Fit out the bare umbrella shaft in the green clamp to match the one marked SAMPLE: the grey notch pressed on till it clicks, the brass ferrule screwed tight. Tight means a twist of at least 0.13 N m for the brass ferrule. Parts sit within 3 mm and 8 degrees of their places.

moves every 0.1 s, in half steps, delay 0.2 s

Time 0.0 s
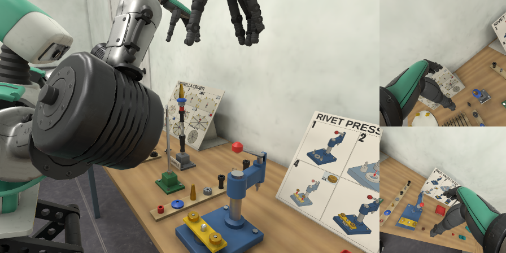C519 R511498367500600501590499544096t515488623i521606624m504606625r487607622l472604602e475517307 L493497487500600500410500456096t515512623i521394624m504394625r487393622l472396602e420514488

hold
R500502500 L498494500
Re495496493 L496486499e501490494
R500502500e490490486 L496474497e500480490
Re485482479 L496466497500500498500e498472488
Re482480477 L496464497e498470486
Re482480477 L498466500e501470484
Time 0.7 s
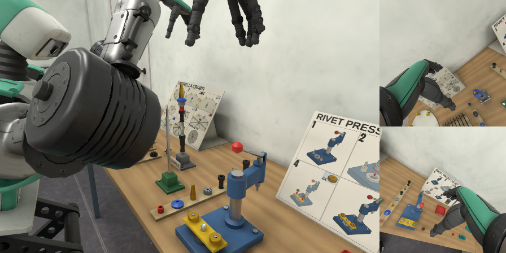C519 R511498367500600501590499544096t515488623i521606624m504606625r487607622l472604602e475516306 L492493487500600500410500456096t515512623i521394624m504394625r487393622l472396602e420512487

R500502500e483482479 L502472502e503472482
Re484480483 L504474501e503476484
R498500500e490488488 L504488503e504486487
Re495492495 L504496501
hold
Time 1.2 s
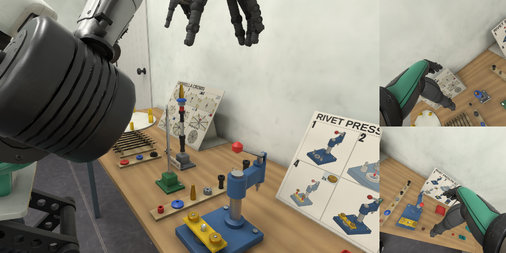C519 R511498367501600501590499544096t515488623i521606624m504606625r487607622l472604602e470511300 L492485486501600500410500456096t515512623i521394624m504394625r487393622l472396602e420504483

L502502502500500502500
R500498500 L500498502
hold
hold
B499505500
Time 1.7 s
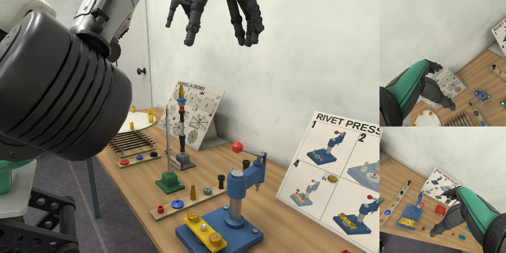C519 R511498367500600501590499544096t515488623i521606624m504606625r487607622l472604602e469510299 L493485487499600499410499456096t515512623i521394624m504394625r487393622l472396602e420503482

B497517500
B494530500
B492537500
B492537500
B494529500
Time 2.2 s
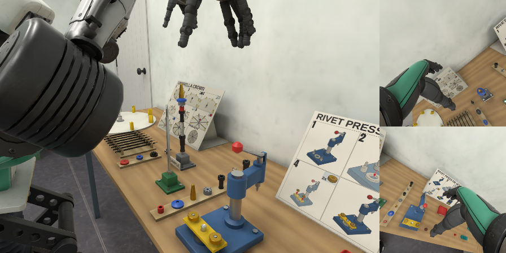C519 R506498373500600501590499544096t515488623i521606624m504606625r487607622l472604602e465510305 L489485493499600500410499456096t515512623i521394624m504394625r487393622l472396602e417503487

B497515500
L511500484502500500500
hold
L503498494
hold
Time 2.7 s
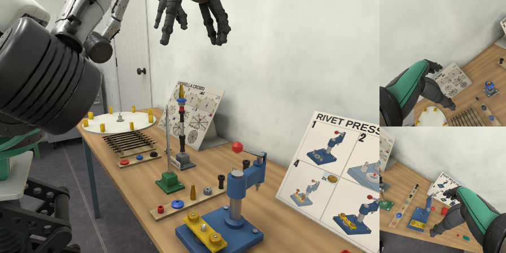C519 R499498382501600501590499544096t515488623i521606624m504606625r487607622l472604602e458510314 L482485501500600500410500456096t515512623i521394624m504394625r487393622l472396602e409503497

hold
hold
hold
hold
hold
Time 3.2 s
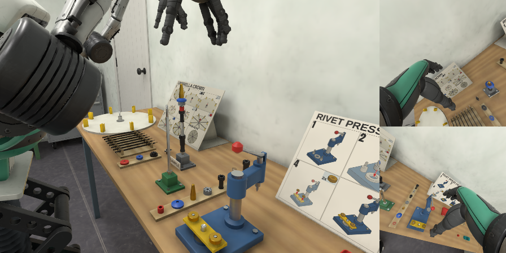C519 R499498382501600501590499544096t515488623i521606624m504606625r487607622l472604602e458510314 L481485502500600500410500456096t515512623i521394624m504394625r487393622l472396602e409503497

hold
hold
Ri498500500m500487500r500495501
Ri496500500m500461491r500472499l501485506
Ri495500500m501444468r501441477l505454502
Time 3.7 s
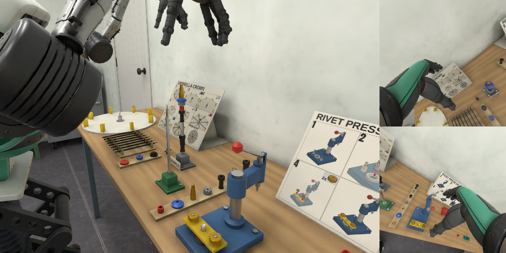C519 R499498382501600501590499544096t515488623i521606624m504606625r487607622l472604602e458510314 L481485502500600500410500456096t515512623i521394624m504394625r487393622l472396602e409503496

Rm502456454r502443452l507438477
Ri498500500m502480462r504469449l505456453
Rl502485461
Rm500499494l501500480
hold
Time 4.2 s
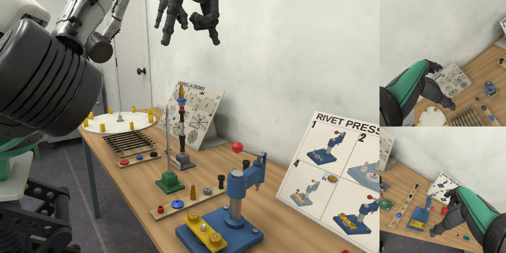C519 R499498382501600501590499544071t515488623i516605624m506544578r490540572l478538571e458510314 L481485501500600500410500456096t515512623i521394624m504394625r487393622l472396602e409503496

R504504503t500504501i500496501m500500499l501500497
R511518510502502500500t500510502i500490502r500501499
R521536522504502501500t500512501i500488501
R533558534508504503500t500513500i500487500
R542574543510506504500t500510500i500489500
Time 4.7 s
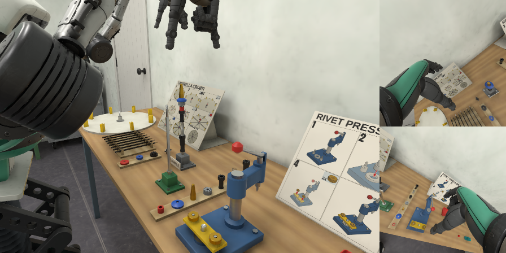C519 R501500383500600502590499543061t515495625i515598626m506544574r490540566l479539560e458510314 L481485501500600500410500456096t515512623i521394624m504394625r487393622l472396602e409503497

R547582548510506504500t500511500i500488500
R547584550510506504500t500512500i500488500
R547584550512506502500t500511500i500488500
R549584548512506502500t500509500i500495500
R549582548510506502500t500503500
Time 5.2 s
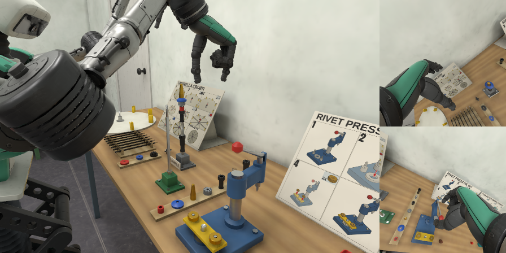C519 R512520396497600509592499539032t515514625i515577625m506544574r490540566l479539560e461517316 L481485501500600500410500456096t515512623i521394624m504394625r487393622l472396602e409503497

R549582548510506502500t500505499i500491499m500500499l500500499
R547584550512506502500t500500499i500499500m500499500l500499500
R547584550512508504500t500503500i500497500m500500501l500499500e516522525
R549582548510508502500t500513498i501489497m500500498r500500498l500500499
R549582548510506502500t500502500i500501500m500501500r500500501l500501500
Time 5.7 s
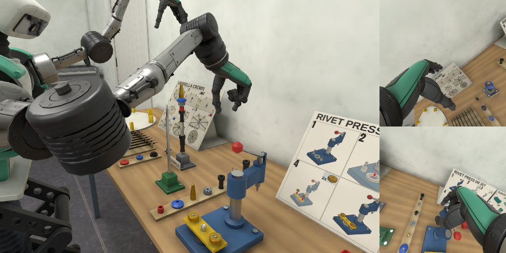C519 R524542409494598519594499534021t515521624i515570625m506543574r490540566l479539559e465524321 L481485501500600500410500456096t515512623i521394624m504394625r487393622l472396602e409503497

R549582550512506502500m500500501r500500501
R549584550512508502500
R549582550510508502500i499502500
R549582550510506502500
R549582550510506502500
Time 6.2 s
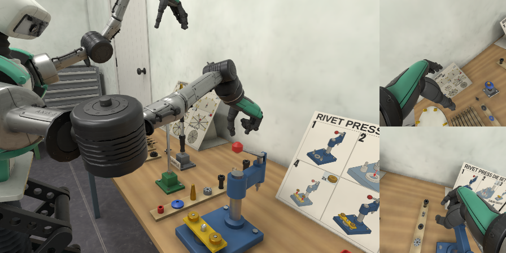C519 R537564423492596528596500528019t515523624i516571625m506543575r490540566l478539559e469531331 L481485501500600500410500456096t515512623i521394624m504394625r487393622l472396602e409503496

R545578546510506502500
R536568540510506500500
R523558532506506499500
R512546524
R504534515
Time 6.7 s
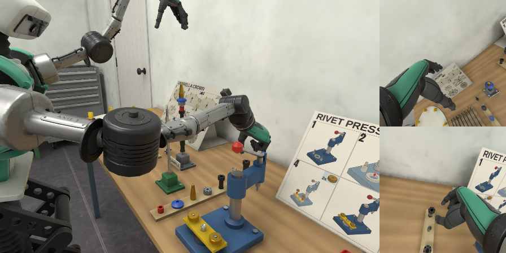C519 R548584435491593536597501524019t515523624i515571625m506543575r490540566l478539559e472539346 L481485502500600500410500456096t515512623i521394624m504394625r487393622l472396602e409503496

R501516508
hold
hold
hold
hold
hold
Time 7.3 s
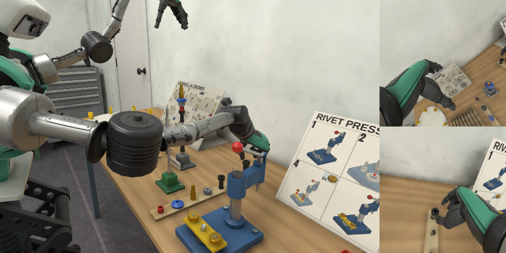C519 R549590438492593536597500522019t515523624i515571625m506543575r490540566l478539559e472542351 L481485501500600500410500456096t515512623i521394624m504394625r487393622l472396602e409503496

hold
R498514500
R498530502
R495544507
R496546513
R496540513
R496530512
R499514506
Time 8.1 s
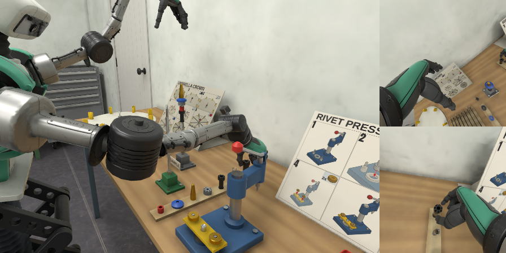C519 R548598440492593536597500522019t515523624i515571625m506543575r490540566l478539559e472545353 L481485501500600500410500456096t515512623i521394624m504394625r487393622l472396602e409503496

hold
R498500500
hold
Rt500502500i500498500
Rt500504500i500496500
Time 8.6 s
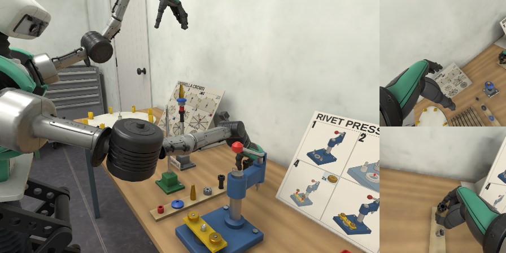C519 R548603441492593536597500522019t515523624i515571625m506543575r490540566l478539559e471547355 L481485501500600500410500456096t515512623i521394624m504394625r487393622l472396602e409503496

Ri500496500
Rt500504500i500496500
Ri500496500
Rt500503500i500496500
Rt499503500i500496500
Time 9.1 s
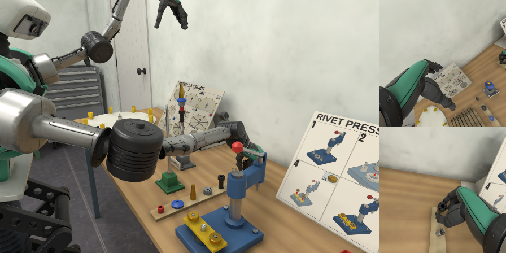C519 R547603441492593536597500522012t515528624i515567625m506543575r490540566l478539559e471547355 L481485501500600500410500456096t515512623i521394624m504394625r487393622l472396602e409503496

Ri500496500
Rt500503500i501495500
Rt501502499i501497499m500500499
Rt501506498i501494497m500500497r500500497l501500498
Rt501507498i501494498
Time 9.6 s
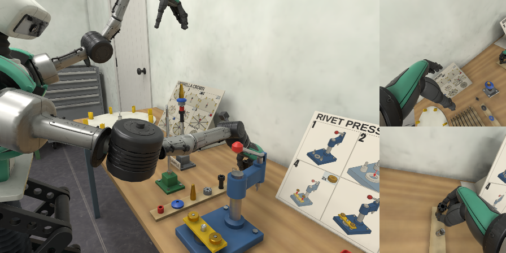C519 R547603441492593536597500522008t515530624i516562626m506543575r490540566l478539559e471547355 L481485501500600500410500456096t515512623i521394624m504394625r487393622l472396602e409503496

Rt501508498i501494498m500500497r500500497l501500497
Rm500500497r500500497
Rm500500497r500500497l500500498
Rm500500497r500500497l500500498
hold
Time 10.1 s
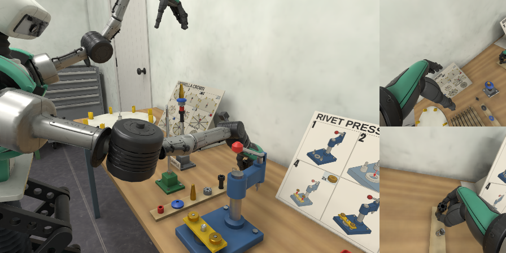C519 R547603441492593536597500522007t515531624i516562625m506544570r490540562l479539556e471547355 L481485501500600500410500456096t515512623i521394624m504394625r487393622l472396602e409503496

R500496500t501506499m500500497r500500497l500501498
R500484500
R500466500m500500497r499501498l500501498
R500452500
R496442499
R478432496t501507498m500501499r500502499l500501499
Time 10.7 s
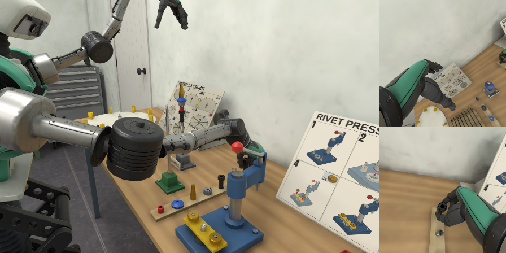C519 R547601441492593536597500522007t515531624i516562625m507544566r490540558l479540553e472546354 L481485501500600500410500456096t515512623i521394624m504394625r487393622l472396602e409503496

R458420495
R438416492
R428416492
R426418494
R426418494
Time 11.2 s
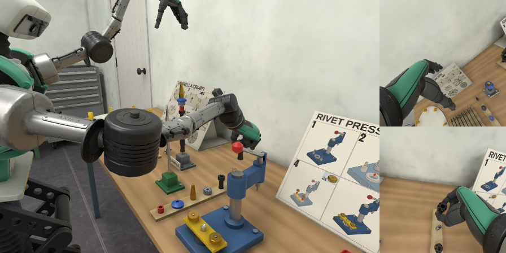C519 R540581440492593536598499522007t516531624i516562625m507545564r490543557l478542551e472539346 L481485501500600500410500456096t515512623i521394624m504394625r487393622l472396602e409503496

R426420494
R424420494
R424418494
R424418494
R426418494
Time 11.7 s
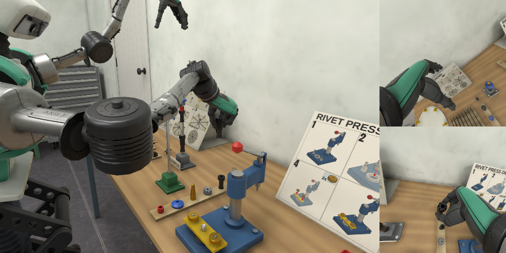C519 R520560438493593536598499522007t516531624i516562625m507545564r490543557l478542551e471532336 L481485501500600500410500456096t515512623i521394624m504394625r487393622l472396602e409503496

R426418494
R426418494e497462493
R426420492
R428434492
R430454495
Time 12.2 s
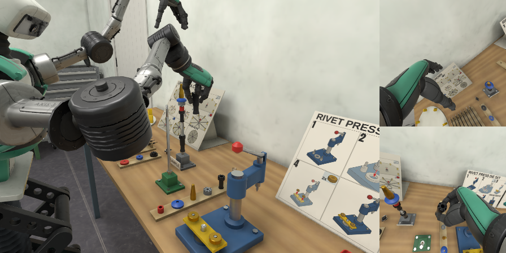C519 R501539436492593537598499522007t516531624i516562625m507545564r490543557l478542551e470524333 L481485501500600500410500456096t515512623i521394624m504394625r487393622l472396602e409503496

R434474495
R440492496
R458506495
R478514498
R492512499
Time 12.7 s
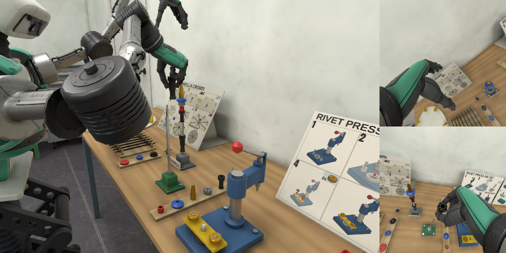C519 R483528434492593536597499522007t516531624i516562625m507545564r490543557l478542551e469519332 L481485502500600500410500456096t515512623i521394624m504394625r487393622l472396602e409503496

hold
hold
hold
hold
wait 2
R498504502
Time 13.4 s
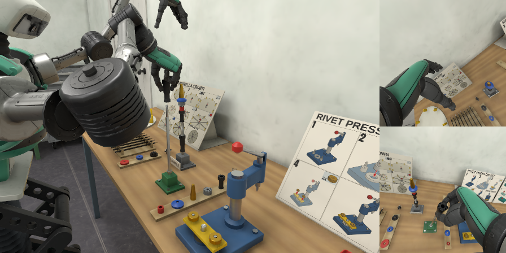C519 R481531433492593536597500523007t516531624i516562625m507545564r490543557l478542551e469519332 L481485501500600500410500456096t515512623i521394624m504394625r487393622l472396602e409503496

R495510503
R495516503
R498516502
R500520500
R500526500
R498532500
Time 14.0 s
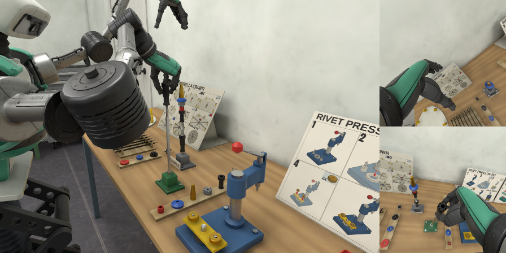C519 R480533434492593536597500523007t516531624i516562625m507545564r490543557l478542551e469520332 L481485501500600500410500456096t515512623i521394624m504394625r487393622l472396602e409503497

R498536498
R498540498
R500544500
R500558500
R500570500
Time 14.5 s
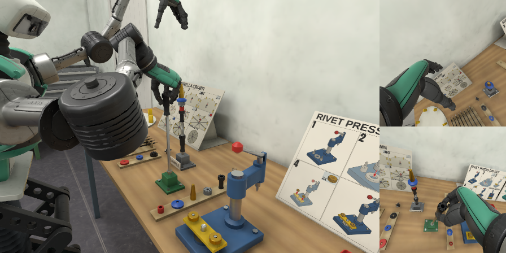C519 R480542434492593536597500523007t516531624i516562625m507545564r490543557l478542551e469524329 L481485501500600500410500456096t515512623i521394624m504394625r487393622l472396602e409503497

R498578500502500500500
R496582499
R498584500
R498584500e493524491
R498584500
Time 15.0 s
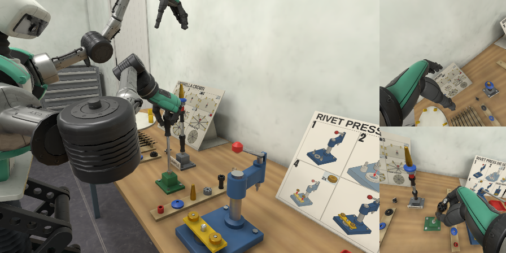C519 R480558434492593537597500523007t516532624i516563625m507545564r490543557l478542551e467531326 L481485501500600500410500456096t515512623i521394624m504394625r487393622l472396602e409503497

R496582499
R496576497
R498568500
R498548500
R498530500
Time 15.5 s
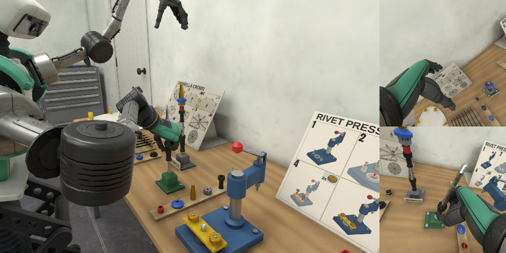C519 R480582434492593537597500523007t516532623i516563625m507545564r490543557l478542551e466539325 L481485502500600500410500456096t515512623i521394624m504394625r487393622l472396602e409503496

R498512500
R498504500
hold
hold
Rt501503499i500494499
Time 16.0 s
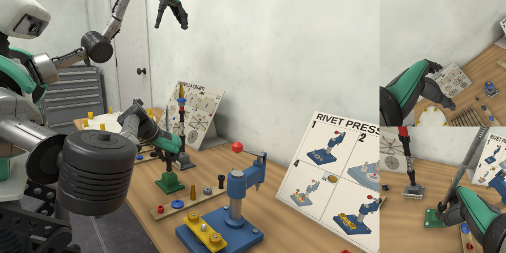C519 R480590434492593537597500523007t516532623i516563625m507545564r490543557l478542551e465542325 L481485501500600500410500456096t515512623i521394624m504394625r487393622l472396602e409503496

Rt500501500i500498500
Rt500499500i500501500
Rt500499500
Rt500498500i500501500
Rt500498500i500501500
hold
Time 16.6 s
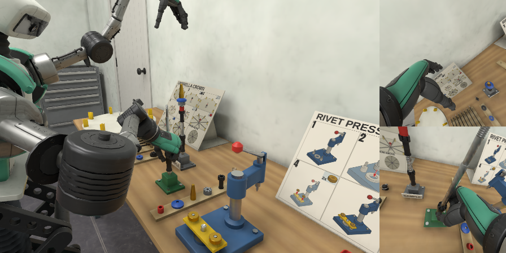C519 R480590434492593537597500523009t516531624i516565625m507545564r490543557l478542551e465542325 L481485501500600500410500456096t515512623i521394624m504394625r487393622l472396602e409503496

hold
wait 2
R500498498t500499500m500500501
R503498484t500498501m500499505r500498504l500500503
R509496469t500497501i500501500m500499507r500499504l501498505
R526496462t499498501m500498505r500497504l500499503
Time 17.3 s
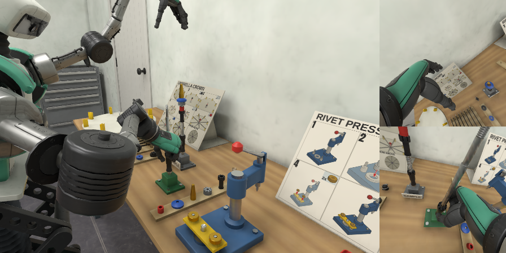C519 R480590434492593537597500523011t516529624i516566625m507545564r490543557l478542551e465542325 L481485501500600500410500456096t515512623i521394624m504394625r487393622l472396602e409503496

R547496461m500499504r500498504l501498504
R571496463t499499500i499500500m500500502
R589496466t500499500m500500502r500500502l501499503
R598498469m500500502r500500502l500500502
R599498476
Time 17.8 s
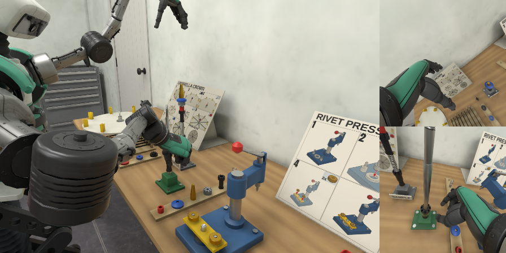C519 R490589425492593536597500523014t515526625i515568626m507543572r490539563l479539558e461538317 L481484501500600500410500456096t515512623i521394624m504394625r487393622l472396602e409503496

R599496488500500500500m499501501r500501501
R601496500m499501501r500501501
R601496514e529498545
R598498522e533498556
R587502528
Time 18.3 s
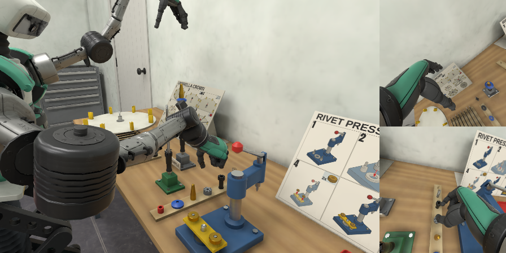C519 R516588421491593536597501523015t515526625i515568626m506543573r490540566l479539559e463537319 L481485501500600500410500456096t515512623i521394624m504394625r487393622l472396602e409503497

R570510528
R543520525
R517526519
R502522511
hold
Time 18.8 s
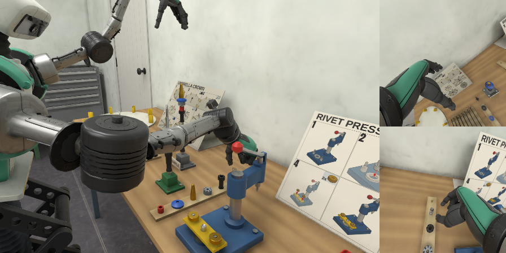C519 R536590428491593537597501523015t515526625i515568626m506543574r490540566l479539560e469539333 L481485502500600500410500456096t515512623i521394624m504394625r487393622l472396602e409503496

hold
hold
hold
hold
hold
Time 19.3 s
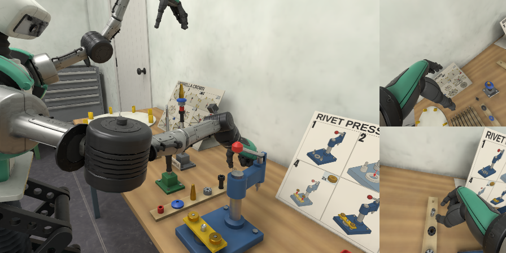C519 R537593429491593536597500523015t515526625i515568626m506543574r490540566l479539560e470540335 L481485501500600500410500456096t515512623i521394624m504394625r487393622l472396602e409503496

R499512506
R496526512
R495542517
R495546519
R495542517
R498530512
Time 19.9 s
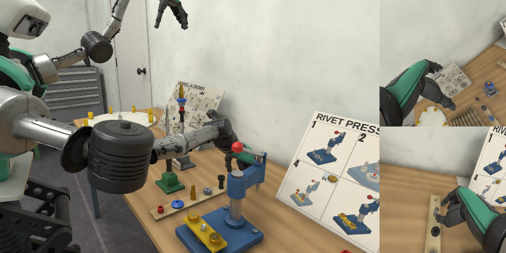C519 R536598431491593536597500523015t515526625i515568626m506543574r490540566l479539560e470542337 L481485501500600500410500456096t515512623i521394624m504394625r487393622l472396602e409503496

R499516506
hold
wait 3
Rt500506500i500494500
hold
Rt500506500i501494500
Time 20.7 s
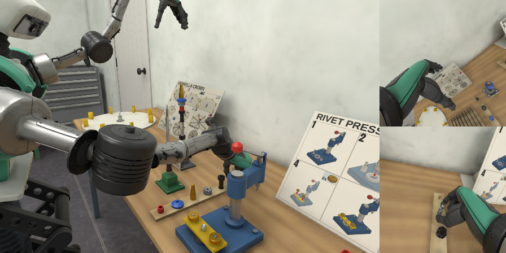C519 R536605434491593537597500523015t515526625i515568626m506543574r490540566l479539560e470545340 L481485501500600500410500456096t515512623i521394624m504394625r487393622l472396602e409503496

Rt500505500i501494500
Rt500505500i501494500
Rt500505500
Rt500504498i500495498
Rt501509497i501491497m500500497r500500497l500500498
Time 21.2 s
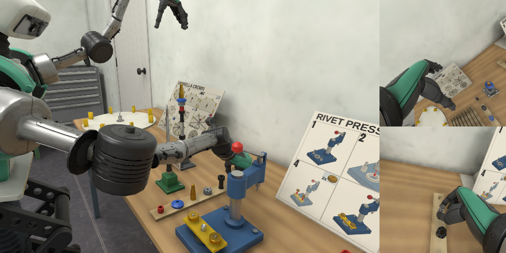C519 R536605434491593537597500523003t515533625i516560626m506543574r490540566l479539560e470545340 L481485501500600500410500456096t515512623i521394624m504394625r487393622l472396602e409503496

Ri501491497l501500497
Rt501510497m500500497r500500497
R498500500m500500497r500500497l501501497
Rm500500497r500500497
hold
